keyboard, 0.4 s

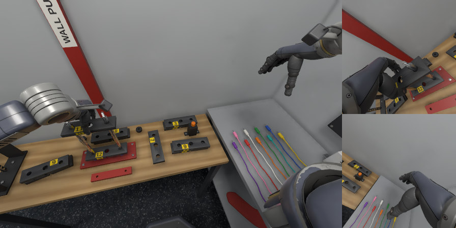R 326 269 386, 0 100 0, -22 0 98, 96, tips 15 -12 123, 21 106 124, 4 106 125, -13 107 122, -28 104 102. L -293 415 325, -15 99 -2, 23 1 -97, 49, tips 13 -14 125, 23 -78 126, 6 -78 126, -10 -43 56, -22 -42 51. Base. Head -12 48. Camera 1415, 0 74 67, 100 0 0

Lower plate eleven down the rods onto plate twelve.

L> f79 x14
